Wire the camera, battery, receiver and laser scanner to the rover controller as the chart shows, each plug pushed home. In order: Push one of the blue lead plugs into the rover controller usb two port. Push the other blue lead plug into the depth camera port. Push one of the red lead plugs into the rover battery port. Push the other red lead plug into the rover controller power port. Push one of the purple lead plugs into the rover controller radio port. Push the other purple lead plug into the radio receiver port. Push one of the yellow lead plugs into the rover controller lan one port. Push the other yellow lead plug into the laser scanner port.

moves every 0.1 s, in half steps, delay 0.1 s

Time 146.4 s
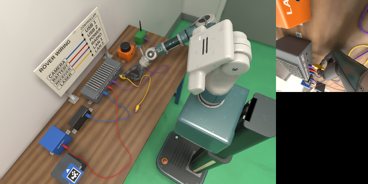C562 R455735400414502449501600501003t517533624i516558625m507545563r490543556l478541551e570672428

R490510499501500499500
R480520501503500497500
R480516501
R487506502
R490498502
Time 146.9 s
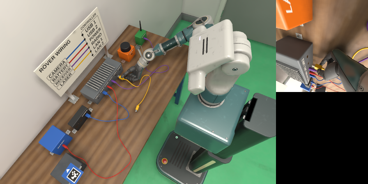C562 R452739401414503449502600503003t516533624i516558625m507545563r490543556l478541551e566674428

R492498503
R493498502
hold
hold
hold
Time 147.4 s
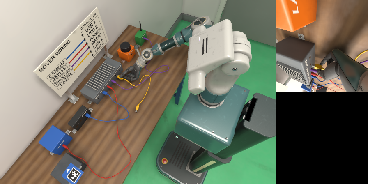C562 R450739402414503449502600503003t516533624i516558625m507545563r490543556l478541551e565674428

R499498499
R496498502
R493498502
R493498502
R493498502
R493498502
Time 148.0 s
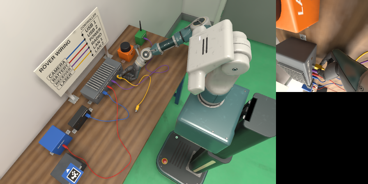C562 R449739403414503449502600503003t516533624i516558625m507545563r490543556l478541551e564675428

hold
R497498500t502507498i501492497
Rt503509498i501491497
Rt503511497i502489496
Rt503515495i502485494
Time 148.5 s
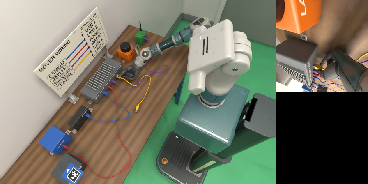C562 R448739404414503449502600503003t515533624i516558625m507545563r490543556l478541551e563675428

R494496500t504523491i504478490
R492496503t504526490i505475488
R490494505t505526489i505474487
R490492505
R489494503
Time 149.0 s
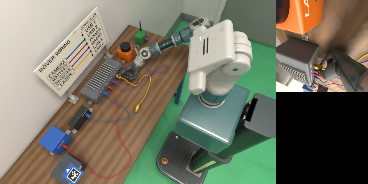C562 R447739404414504449503600503001t515535624i516557625m507545563r490543556l478541551e563675428

R487492505
hold
hold
hold
R487492505
R486492506
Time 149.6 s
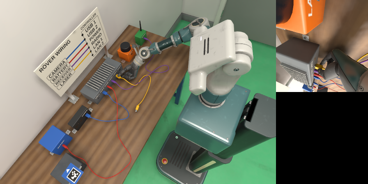C562 R447738404414504449503600502001t515535623i516558625m507545563r490543556l478541551e562675428

R483492509
R483490509
R485490508t508524490m500500499l500501500
hold
hold
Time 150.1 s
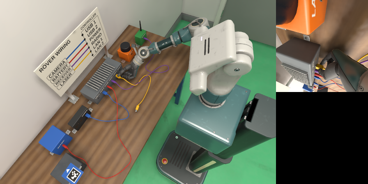C562 R446738405414504449503600502001t514536623i516558625m507545563r490543556l478542551e561676428

R489494503
hold
R494494500
R499496499
R501498496
R505498494
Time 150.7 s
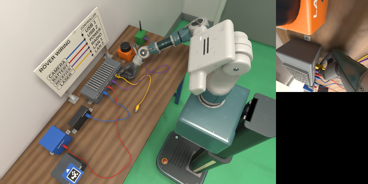C562 R446738405414504449503600502001t515536623i516558625m507545562r490543556l478542551e561676428

hold
R503498494t505518493i504479491
Rt501506498i501493498
Rt499500500i500501500
Rt499499500i500501500
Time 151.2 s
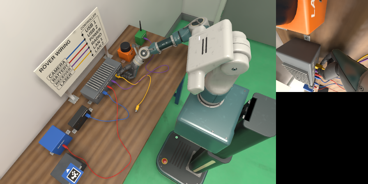C562 R446738405414503449502600503002t516535623i516558625m507545562r490543556l478542551e562675428

Rt500499500i500502500
Rt500498500i500502500
Rt500495500i500505500m500500502r500499501l500499501
Rt499495500r500498504l500500503
Ri499503500m499499507r500499503l500499504
